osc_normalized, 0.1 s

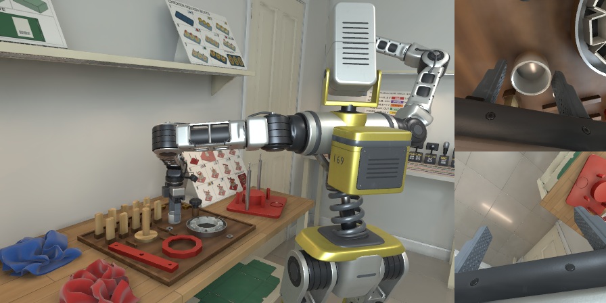R 378 -244 518, 0 0 -100, 0 100 0, 110. L 388 460 36, 0 0 -100, -98 -18 0, 60. Base. Camera -788 583 522, 95 -26 -20, -26 -97 4

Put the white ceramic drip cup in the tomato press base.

[0.000, 0.000, 0.000, 0.000, 0.000, 0.000, -1.00, -0.004, 0.004, -0.001, 0.000, 0.000, 0.000, 0.32, 0.000, 0.000, 0.000]
